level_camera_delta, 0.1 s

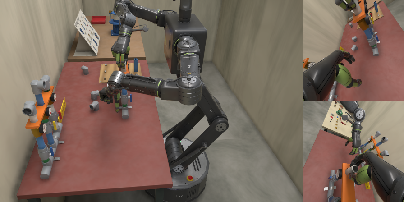R -129 611 1207, 0 100 -4, -34 -3 -94, 18, tips 15 32 123, 24 64 125, 6 64 125, -11 43 56, -22 42 51. L -166 730 1013, 1 100 1, 53 1 -85, 64, tips 15 -7 124, 24 -86 125, 7 -86 125, -10 -40 66, -21 -39 60. Base. Camera 1702, 1 57 82, 100 -2 0

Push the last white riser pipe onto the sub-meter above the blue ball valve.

R499505500500500500485t501523491i497488496m500488495r500500500l501499501 L500500500500500500501t500500500i500500500m500500500r500500500l500500500 B500500500
